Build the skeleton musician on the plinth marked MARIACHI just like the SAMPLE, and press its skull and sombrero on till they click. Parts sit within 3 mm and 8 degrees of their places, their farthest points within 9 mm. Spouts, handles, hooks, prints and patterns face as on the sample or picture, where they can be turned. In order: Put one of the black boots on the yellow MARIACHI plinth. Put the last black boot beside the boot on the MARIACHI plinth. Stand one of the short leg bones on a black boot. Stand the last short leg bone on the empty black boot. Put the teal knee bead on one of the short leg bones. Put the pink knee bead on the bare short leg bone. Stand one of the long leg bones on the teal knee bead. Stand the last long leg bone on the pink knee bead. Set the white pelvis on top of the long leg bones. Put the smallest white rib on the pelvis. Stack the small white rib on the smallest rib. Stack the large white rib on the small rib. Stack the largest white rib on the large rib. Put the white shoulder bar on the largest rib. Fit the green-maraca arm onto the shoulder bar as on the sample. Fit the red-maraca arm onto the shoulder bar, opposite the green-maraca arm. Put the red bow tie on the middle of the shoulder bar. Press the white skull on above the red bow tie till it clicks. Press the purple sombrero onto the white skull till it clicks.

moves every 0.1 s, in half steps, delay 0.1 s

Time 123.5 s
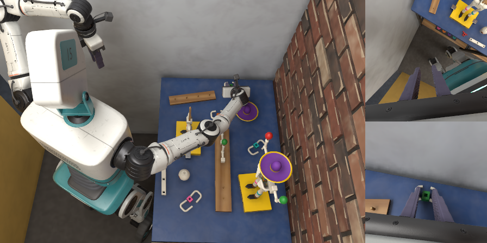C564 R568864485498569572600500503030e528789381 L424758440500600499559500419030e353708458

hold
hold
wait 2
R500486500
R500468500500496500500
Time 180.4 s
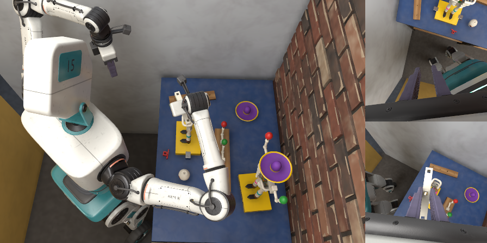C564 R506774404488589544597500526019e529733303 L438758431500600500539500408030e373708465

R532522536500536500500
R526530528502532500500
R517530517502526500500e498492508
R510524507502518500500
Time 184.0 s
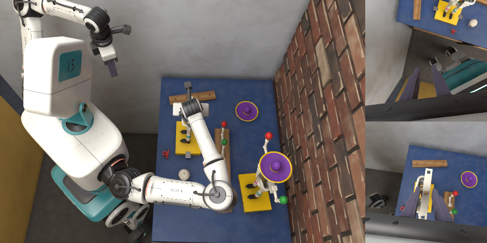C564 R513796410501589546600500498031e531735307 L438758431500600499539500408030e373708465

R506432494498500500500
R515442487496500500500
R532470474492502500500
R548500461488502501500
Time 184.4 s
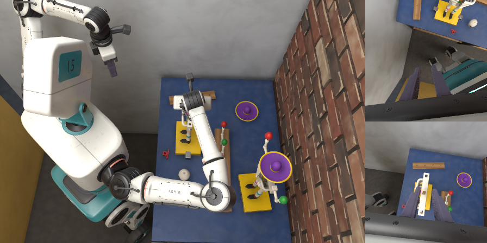C564 R514782409501590545600499498031e530731306 L438758431500600499539500408030e373708464

R561532454484502501500e501516480
R569554450482504501500e501518480
R571564450482504501500
R567568450482502499500
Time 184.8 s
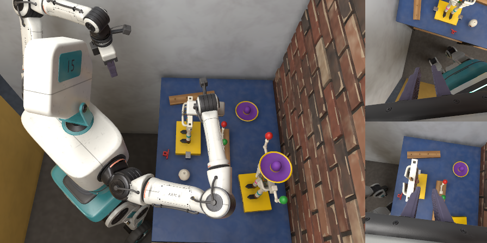C564 R526787399501594534600500496031e530734302 L438758431500600499539500408030e373708464

R565572452482502499500
R561574454482502501500
R557576456484500501500
R552582459486498499500
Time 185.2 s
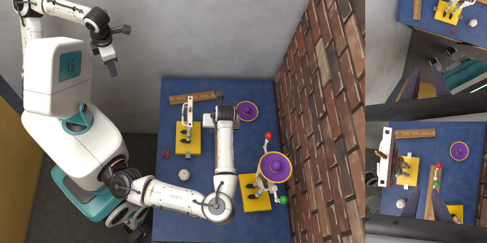C564 R542805387500598520600501494031e531742299 L438758431500600499539500408030e373708465

R544586463486498499500
R536588470488498499500e507514512
R525578480492498498500
R513566489494500500500
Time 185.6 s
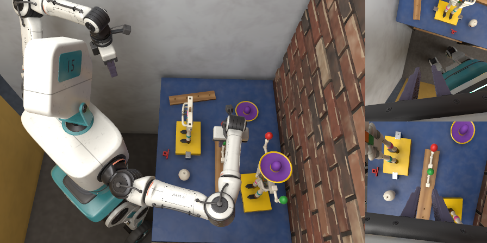C564 R551821380500599511600500496031e532745300 L438758431500600499539500408030e373708465

R506546494498500500500
R502528498
R500512500
hold
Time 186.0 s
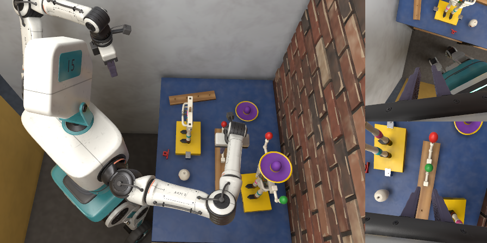C564 R552832379500600509600501496031e533748302 L438758431500600499539500408030e373708465

hold
R502512502
R502526504500500498500
R500542502
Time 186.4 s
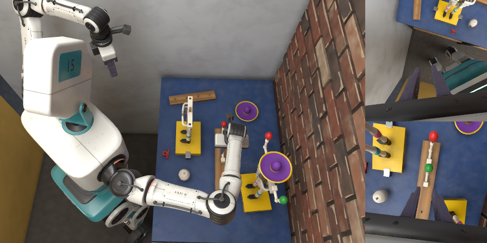C564 R553834379500600509600500496031e533749302 L438758431500600499539500408030e373708465

R498552500
R500558500
R500558500
R500558500
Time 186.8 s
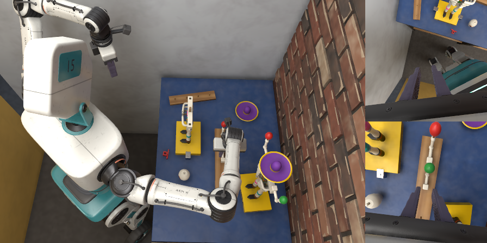C564 R552847379501600509600500496031e535753305 L438758431500600499539500408030e373708465

R502556500
R500554500
R500548500
R500534500
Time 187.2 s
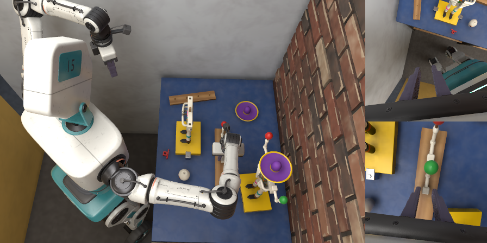C564 R552858379501600509600500496031e536756308 L438758431500600499539500408030e373708465

R500520500
hold
R500502500
R500500500500500500469
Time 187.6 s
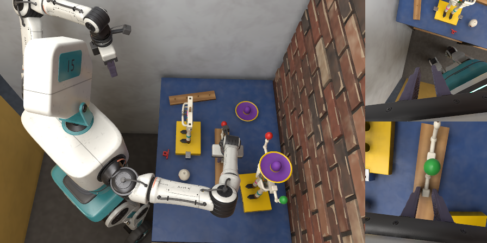C564 R553862379501600509600500496031e536758309 L438758431500600499539500408030e373708465

hold
hold
hold
hold
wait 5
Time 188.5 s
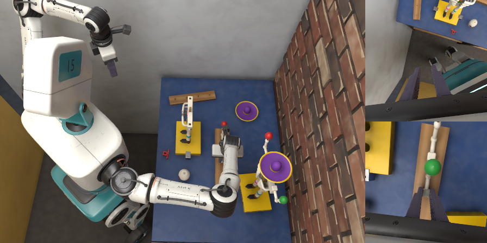C564 R553862379501600509600500496019e536758309 L438758431500600499539500408030e373708465

R500500498506500500500
R500500498512500499500
R500498498512500499500
R500496500508498500500
R500488500
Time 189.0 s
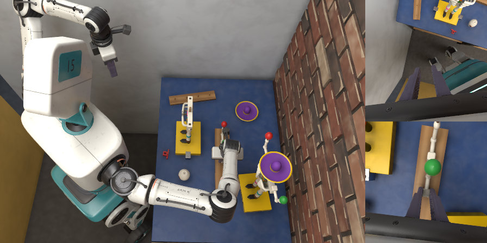C564 R553862379501599516600499497019e535759304 L438758431500600499539500408030e373708465

R500478500
R500474500
R500476500
R500486500
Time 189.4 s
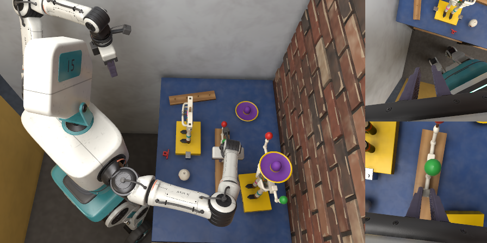C564 R553858379501599517600499497019e534758302 L438758431500600499539500408030e373708465

hold
hold
R500488500500498500500
R500474500500492500500
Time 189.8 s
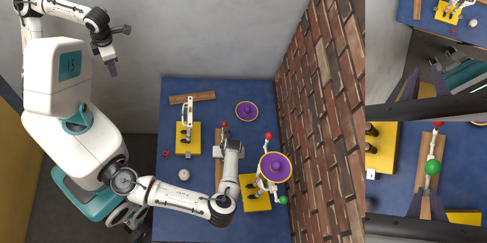C564 R553855379501599517600499498019e534757302 L438758431500600499539500408030e373708465

R498462500500482502500
R496458500500472502500
R498456500500464500500
R496456502500462500500
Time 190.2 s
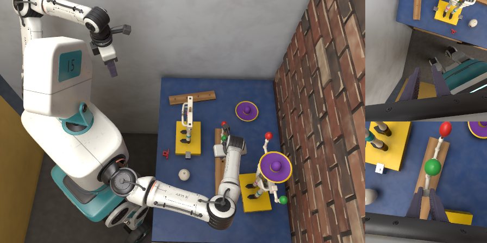C564 R552846379497598517598500517019e533755299 L438758431500600499539500408030e373708465

R496456502500462500500
R496456500500462500500
R494458500500464500500
R494458500500464500500
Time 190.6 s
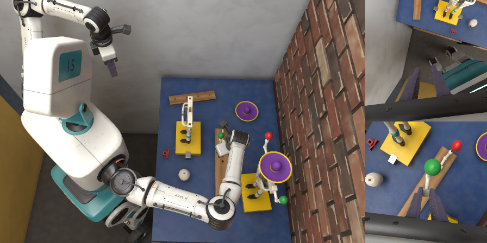C564 R551837379493598516590499544019e533753299 L438758431500600499539500408030e373708465

R494460502498462500500
R492462502498462500500
R492462502500462500500
R492462502500462500500
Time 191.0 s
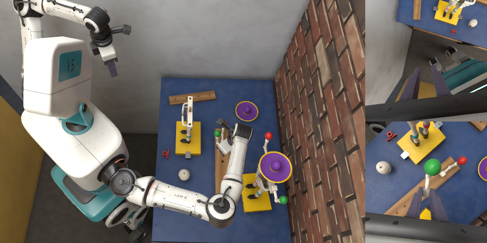C564 R550829379489599513576500565019e533752300 L438758431500600499539500408030e373708465

R492462502500464502500
R492462502500464502500
R490462503500462500500e501482512
R490464503500462500500e501480514
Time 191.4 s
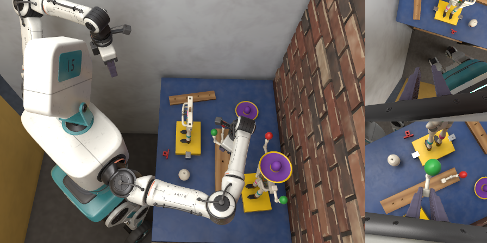C564 R548819380485598509551500586019e534749303 L438758431500600499539500408030e373708465

R490464503500462500500
R490466503500462500500
R488466505500464500500
R488466505500464500500
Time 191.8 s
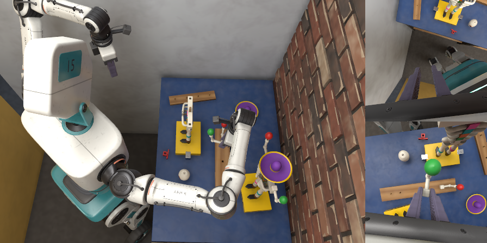C564 R546813381483598505528499596019e534746305 L438758431500600499539500408030e373708465

R488464505500462500500
R486466503498462500500
R486466503500464500500
R486466505500464500500
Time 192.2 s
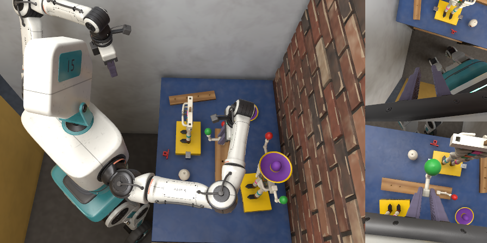C564 R543804382483598500496500600019e534743309 L438758431500600499539500408030e373708465

R484468505500462500500
R484468507500462500500e497478518
R482468505500464500500e497480518
R482468505498464500500e497482520
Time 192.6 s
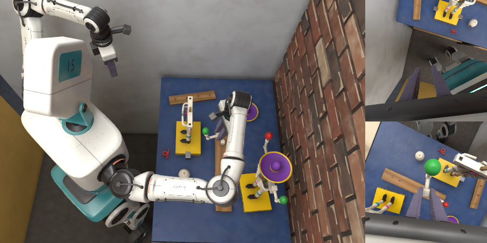C564 R539797383483598495468499595019e534740313 L438758431500600499539500408030e373708465

R480470507500462500500e499486520
R481470509500462500500
R478472507500462500500
R479472509500462500500
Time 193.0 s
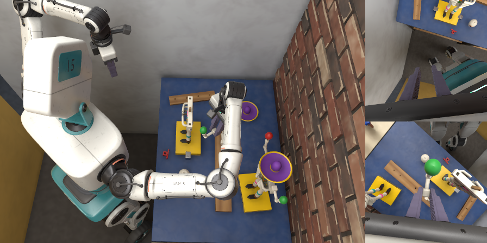C564 R535790384486599490442500582019e534737318 L438758431500600499539500408030e373708465

R477472509500464500500
R473474510500464500500
R471476510500462500500
R471478512500462500500
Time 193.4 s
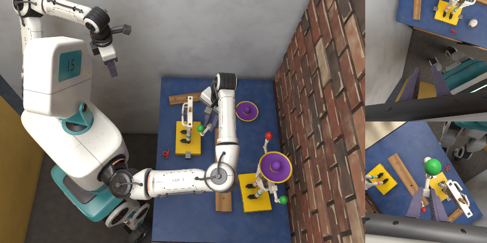C564 R530785386489599487424500565019e533735321 L438758431500600499539500408030e373708465

R469482514500464502500
R467484514500464502500e493484524
R465490514500462500500e491482525
R461494516500462500500
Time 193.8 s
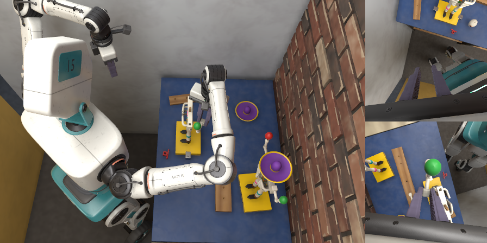C564 R522781390493599484407499537019e532731327 L438758431500600499539500408030e373708465

R461504516500464500500
R465512516500464500500
R471518514500468500500
R479520509500474500500
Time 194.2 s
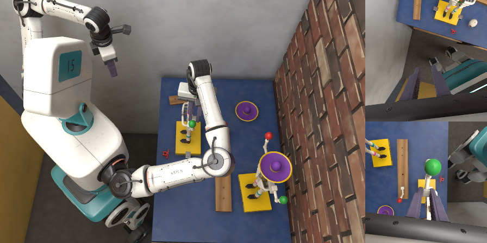C564 R514783393498598483401500512019e531731332 L438758431500600499539500408030e373708464

R488518505500484502500
R496514502500492502500
R498508500500496500500
hold
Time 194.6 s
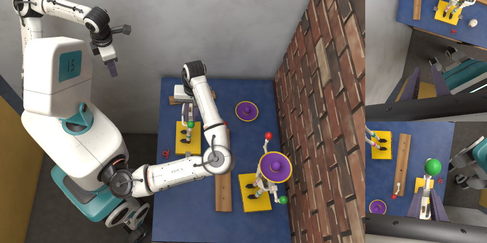C564 R513786394499598483400499503019e531732334 L438758431500600499539500408030e373708464

R500500500
hold
hold
R500506500
R500512500
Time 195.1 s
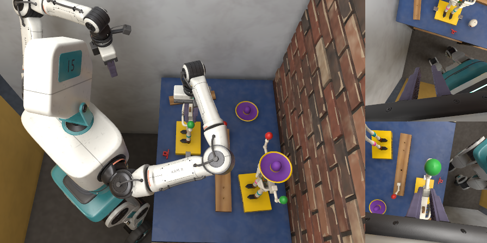C564 R512787394499598483400499503019e532732334 L438758431500600499539500408030e373708465

R500516500502500500500
R498514500
R498512500
R500512500
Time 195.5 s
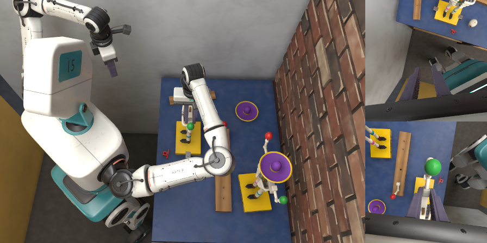C564 R512790394499599484400499503019e532734333 L438758431500600499539500408030e373708465

R502510500
R500508500
hold
hold
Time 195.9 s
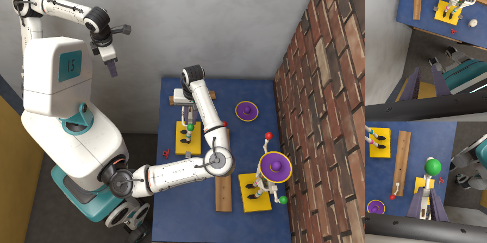C564 R512792394499599483400500503019e532735333 L438758431500600499539500408030e373708465

hold
R500506500
R500510500
R500512500
R500512500
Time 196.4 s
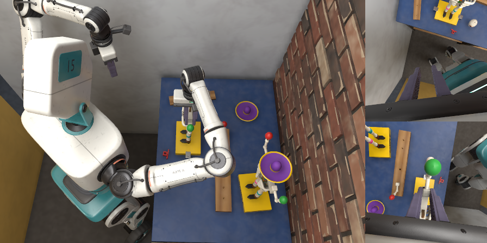C564 R512793394499599484400499503019e533736333 L438758431500600499539500408030e373708465

hold
R500502500500500500512
hold
hold
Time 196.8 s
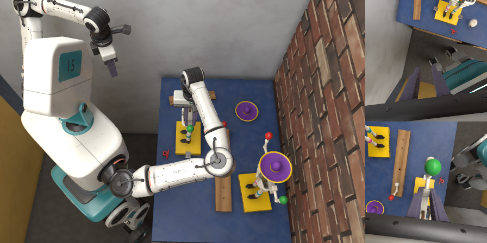C564 R512794394499599483400499503022e533736333 L438758431500600499539500408030e373708465

hold
hold
hold
R500486500e496488500
R500472500e494482500
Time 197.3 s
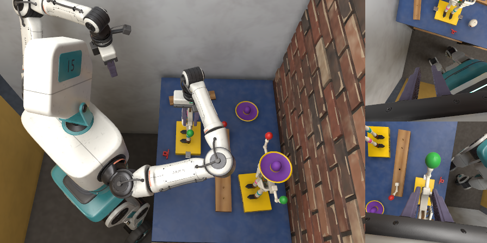C564 R512794394499599483400499503031e533736333 L438758431500600499539500408030e373708465

R500458500500504500500e492478502
R502450500500510500500
R508454502500520500500
R514464503500530500500
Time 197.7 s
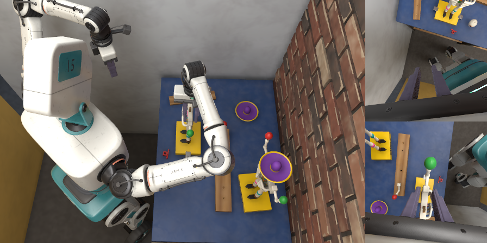C564 R513784394498599484401500511031e531731333 L438758431500600499539500408030e373708465

R520472505502536500500
R526480504502538500500
R530488504502538498500
R532494504500538498500
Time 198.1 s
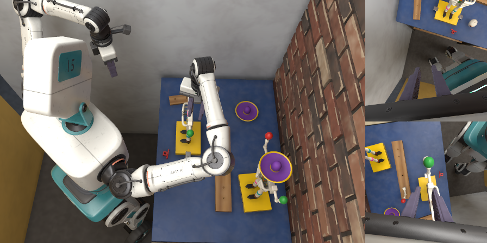C564 R518779395494599486408500538031e531730332 L438758431500600499539500408030e373708465

R532502502500538500500
R532508502502536500500e501500488
R530510504502536498500
R528512504502538498500
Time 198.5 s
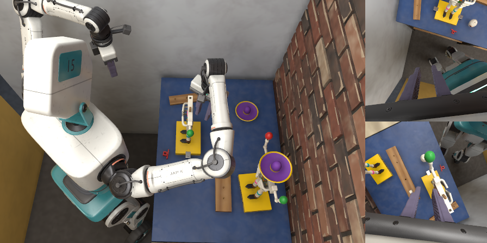C564 R525780395491599489420499560031e531730330 L438758431500600499539500408030e373708465

R526516504500538498500
R526518504500536498500
R524518505502536498500
R522518503502538498500
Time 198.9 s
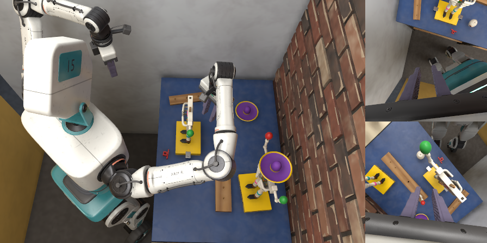C564 R530783396489599492440500580031e532731329 L438758431500600499539500408030e373708465

R522520503500538500500
R522522505500536500500
R520522505502536498500e502502492
R518522505502536498500e499498488
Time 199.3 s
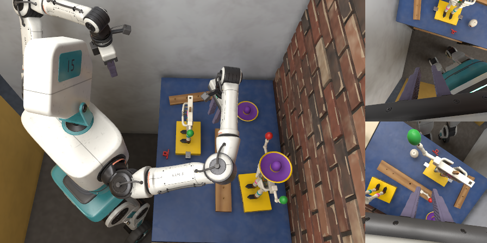C564 R536788397488599496468500595031e533733327 L438758431500600499539500408030e373708465

R518520505500538498500e502504494
R520522505500538498500e504510496
R518524505500536500500e502506494
R518524503500536500500e502506494
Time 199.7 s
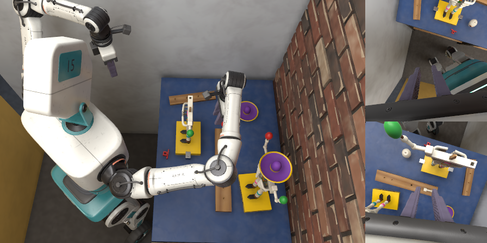C564 R540793398488599499496500600031e533735326 L438758431500600499539500408030e373708465

R516522503500538498500
R516524505500538498500
R516526505500536498500
R516526503500536498500
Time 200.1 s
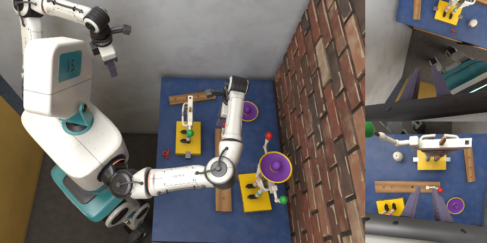C564 R543798399490599502524501597031e534736325 L438758431500600499539500408030e373708464

R514526503500536500500
R514526503500538500500
R514528505502538498500
R512528503500536498500
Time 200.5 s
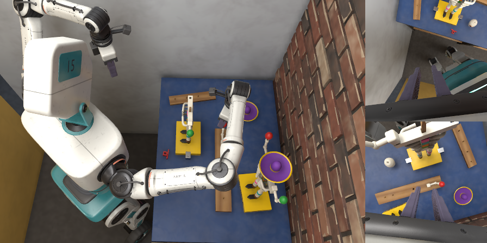C564 R547804400491599505551500586031e534738324 L438758431500600499539500408030e373708464

R512528503500536500500
R512528503500538500500
R512528501500538498500e502504498
R510528503500536498500e500500498
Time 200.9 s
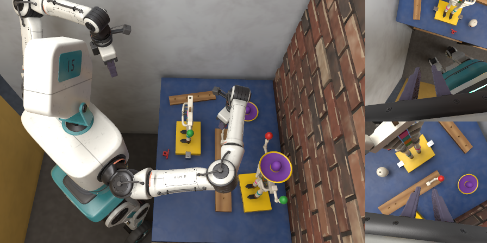C564 R549810401493600506571500571031e535740323 L438758431500600499539500408030e373708464

R510530503500536500500e500502500
R510532503500538500500
R508532502500538500500
R508532502500536500500
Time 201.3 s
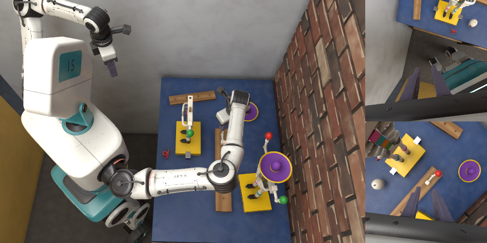C564 R551817401495600508588500548031e535741324 L438758431500600499539500408030e373708465

R508534502500536500500
R506534502500538500500
R504534502500538498500
R504534500500534498500
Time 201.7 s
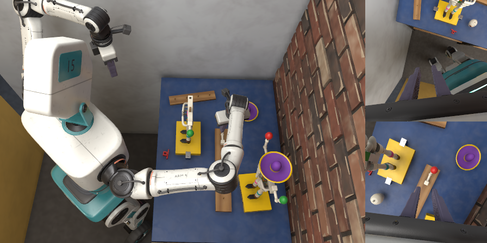C564 R553824401498600509598500521031e535743324 L438758431500600499539500408030e373708464

R504532500500530500500
R504526502500526500500
R502522500500518500500
R500516500500510500500
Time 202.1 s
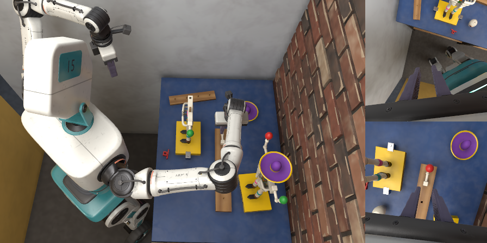C564 R553831402500600508600500499031e536745325 L438758431500600499539500408030e373708464

R500510500
hold
hold
hold
R500512500502502500500
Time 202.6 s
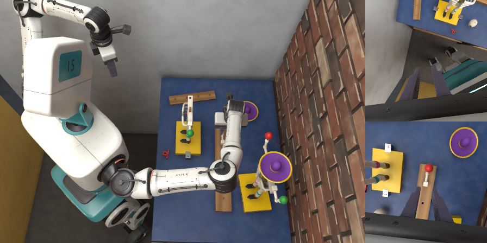C564 R553832401500600508600500497031e536746325 L438758431500600499539500408030e373708464

R500526500
R500542500
R500552500e503518510
R500558500e503520512
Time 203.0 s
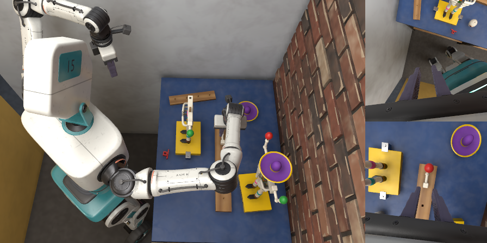C564 R553839402500600509600500496031e536748326 L438758431500600499539500408030e373708464

R500558500e501518512
R500560500
R500556502
R500552502
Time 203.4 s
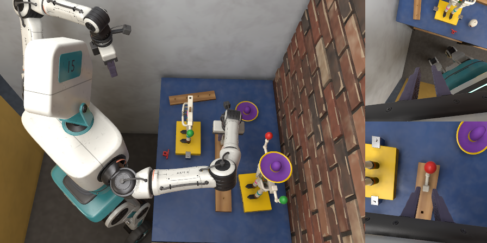C564 R553852402500600509600500496031e537753329 L438758431500600499539500408030e373708464

R500548500
R500534500
R500520500
R500508500
